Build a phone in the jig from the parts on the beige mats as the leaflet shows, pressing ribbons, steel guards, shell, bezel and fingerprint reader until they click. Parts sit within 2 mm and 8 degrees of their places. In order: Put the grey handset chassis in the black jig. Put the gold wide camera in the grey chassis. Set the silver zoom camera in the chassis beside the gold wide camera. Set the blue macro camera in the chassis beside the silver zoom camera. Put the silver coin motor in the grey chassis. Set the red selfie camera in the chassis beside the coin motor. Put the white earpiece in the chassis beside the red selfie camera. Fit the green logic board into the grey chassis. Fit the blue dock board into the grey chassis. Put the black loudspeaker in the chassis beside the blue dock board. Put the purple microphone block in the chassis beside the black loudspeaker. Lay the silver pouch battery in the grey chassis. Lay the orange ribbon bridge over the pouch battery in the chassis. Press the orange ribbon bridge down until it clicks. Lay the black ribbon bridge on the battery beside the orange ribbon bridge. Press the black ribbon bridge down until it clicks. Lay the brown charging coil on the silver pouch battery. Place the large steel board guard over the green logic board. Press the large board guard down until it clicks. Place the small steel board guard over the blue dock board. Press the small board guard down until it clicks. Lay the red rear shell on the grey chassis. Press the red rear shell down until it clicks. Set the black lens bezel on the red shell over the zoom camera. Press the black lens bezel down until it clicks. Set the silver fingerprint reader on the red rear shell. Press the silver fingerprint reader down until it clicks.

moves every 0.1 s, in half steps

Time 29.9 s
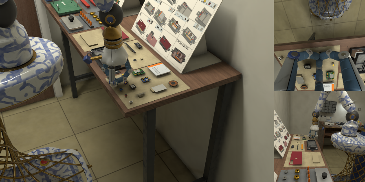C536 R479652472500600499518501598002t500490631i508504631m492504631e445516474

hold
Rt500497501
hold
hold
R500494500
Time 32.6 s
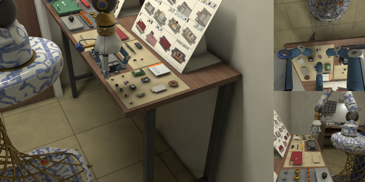C536 R476640470500600501516499599040t500472633i524514632m476514632e432508472

R528524512507494499500t500503500i498499500m502499500
R524544510507494499500t500505500i496498500m504498500
R514550504507496499500
R506544502507496499500t500501499i498499499m502499499
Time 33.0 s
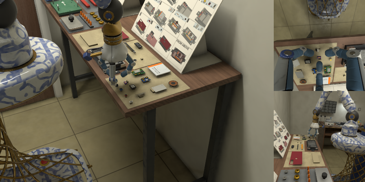C536 R480649472500600506512494599032t500476632i521512632m479513632e441513469

R502530501505496498500t500502499i496497498m504497498
R500514500t500498500i500499500m500499500
Rt500501500i498498500m502498500
Rt500501501i501501501m499500501
Rt500502500i498500500m502500500
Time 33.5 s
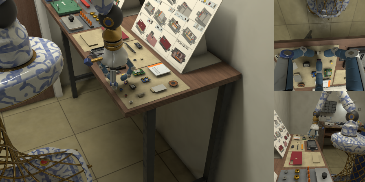C536 R480652472501600507511492599028t500477632i519511632m481511632e444516467

R500500500t500500501i501501501m499501501
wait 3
R500502500
R498506499
R498510499
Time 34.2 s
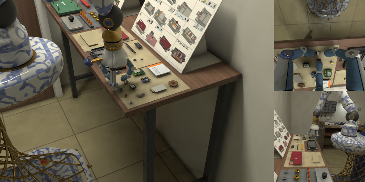C536 R480652472501600507511492599030t500477633i520512633m480512633e444516466

R498510499
R500508500
R500504500502500501500
hold
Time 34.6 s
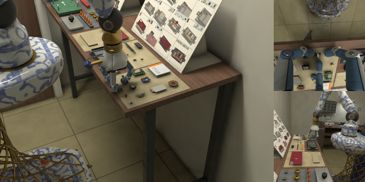C536 R480654472501600508511492599030t500477633i520512633m480512633e446517466

hold
hold
R499500502
R498500504
R500498506
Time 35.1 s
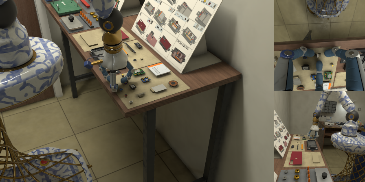C536 R480654472501600508511492599030t500477633i520512633m480512633e446517466

R501498509
R502500512
R502500512
R501500509
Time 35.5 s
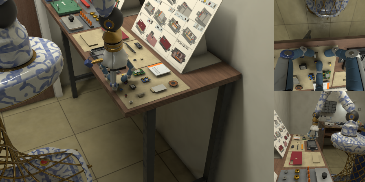C536 R480654474501600508511492599030t500477633i520512633m480512633e446517467

hold
hold
hold
R501492498
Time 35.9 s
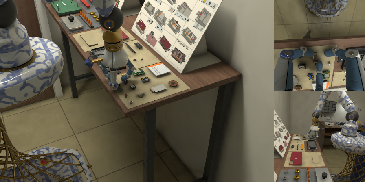C536 R480654475501600508511492599030t500477633i520512633m480512633e446517467

R501484498
R499482497
R499484497
hold
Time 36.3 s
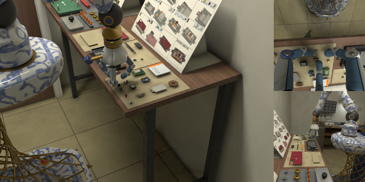C536 R480651475501600508511492599030t500477633i520512633m480512633e443515467

hold
hold
R500496500496492500500
R501492498494484500500
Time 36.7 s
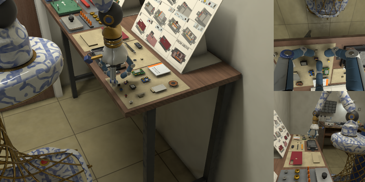C536 R480650474501600507509493599030t500477633i520512633m480512633e443515468

R502490496491476501500
R502490490489472500500t500503499i498499500m502499500
R502496490491472501500t500506499i496497500m504498500
R500502494494478500500t500505500m504497500
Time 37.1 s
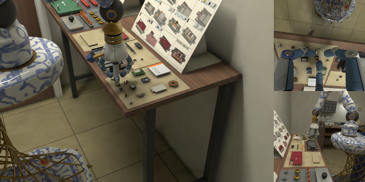C536 R480649473500600501490499599026t500479632i518511633m481511633e442514471

R500504496496488500500t500504500i496497500m504497500
Rt500503500i495498500m504497500
Rt500503500m504498500
Rt500501499i497499498m503499498
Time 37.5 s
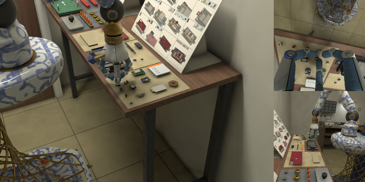C536 R480649472500600499485501599015t500484633i513508633m486508633e442514471

Rt500501500i499499500m501500500
Rt500500499i498499499m502499499
Rt500503499i496497498m504498498
Rt500501500i500499500m501500500
R500498500t500497501i505503501m496503501
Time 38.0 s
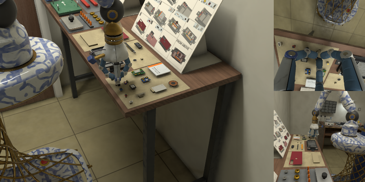C536 R480649472500600499485501599009t500486631i510506631m490506631e442514471

R494490498t500490501i510506502m490506502
R487482495t500487501i513508501m487507501
R482472492
R481468490
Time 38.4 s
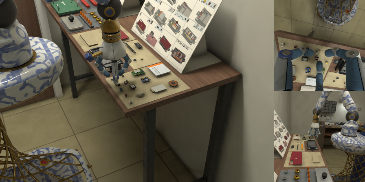C536 R478646471500600499485501599035t500474633i522513633m478513633e438512471

R482474490i502501500
R488482493500500500500
R493490497
R498496499
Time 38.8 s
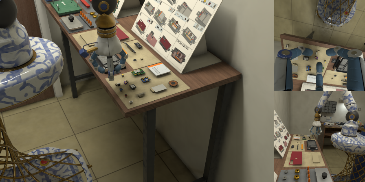C536 R475642470500600499485501599040t500472633i524514633m476514633e433509470

hold
hold
hold
R499496508
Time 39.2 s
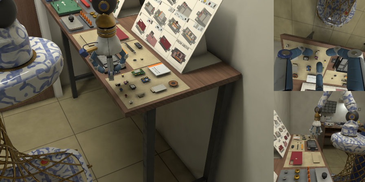C536 R475641470500600499485501599040t500472633i524514633m476514633e433509470

R497494518
R495490528
R493490532
R494490526
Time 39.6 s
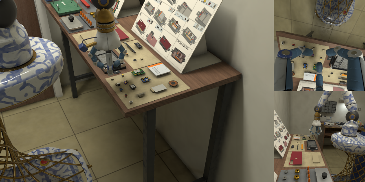C536 R474640476500600499485501599040t500472633i524514633m476514633e431508473

R496494520
hold
hold
R500498500
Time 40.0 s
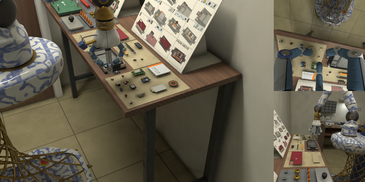C536 R473639477500600499485501599040t500472633i524514633m476514633e430507474

hold
hold
hold
R503500497499484497500t500505500i496498500m504497500
R509500493498470495500t500504499i497498499m503498499
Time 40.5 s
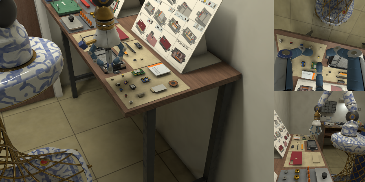C536 R474639477501600499481501598038t500473633i524514633m476514633e430507473

R517502490499462493500t500503500i498499500m502499500
R524504489499462493500t500500499m501500500
R530510486500462494500t500501499i497498499m504498499
R533518484500462494500t500499500i499500500m501500500
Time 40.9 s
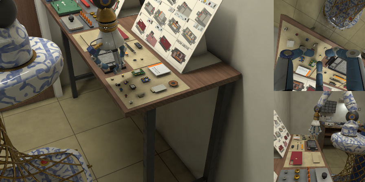C536 R479640475506600499455503589032t500476632i521512632m479512632e432508471

R530528485500462494500t500502499i496498498m503498498
R523536488500464494500t500501501i500500501m500500501
R512534492500464494500t500501500i498499500m502499500
R504530495501462492500t500500501i501500501m499501501
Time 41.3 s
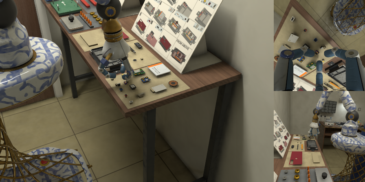C536 R484647472509600502433505574029t500477632i519511632m481511632e439513466

R501522498501462492500
R501516498502466494500
R500508500502478496500
hold
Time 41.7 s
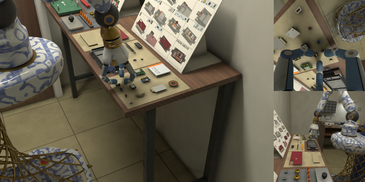C536 R484650472512599506417507556029t500477633i520511632m480512632e442515461

hold
hold
hold
R500502500
R497506501
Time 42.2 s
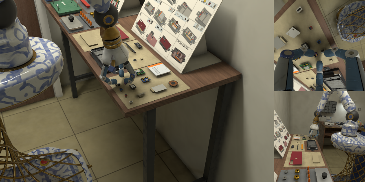C536 R484651472513599506417508556029t500477633i520511632m480512632e442515461

R497510501
R499510502
R499508502501498498500
hold
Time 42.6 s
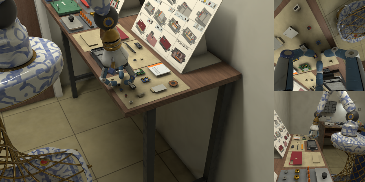C536 R484653473513599506417508555029t500477633i520511632m480512632e443516462

R500500500500500500500
hold
hold
hold
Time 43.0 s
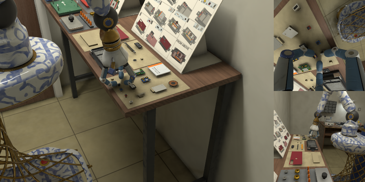C536 R484653473513599506417508555029t500477633i520511632m480512632e443516462

R504500502
R507500503
R509500504
R509498504
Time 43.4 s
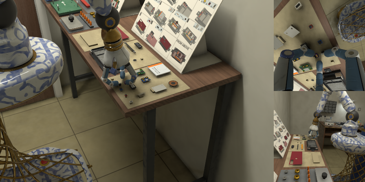C536 R485653473513599506417508555030t500477633i520511632m480512632e444516462

R509498504
R508500506
hold
R502500501
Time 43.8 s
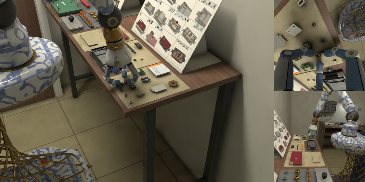C536 R486653474513599506417508555030t500477633i520511632m480512632e445517462

hold
hold
R498494499502510510500e502500496
R494490500506518522500
R485490500508522527500
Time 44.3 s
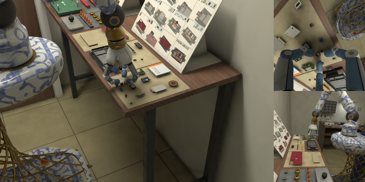C536 R486652474506600507420501560030t500477633i520511632m480512632e445517461

R479492498508522527500
R481494499509522525500
R487498499509522525500
R494500500506514516500
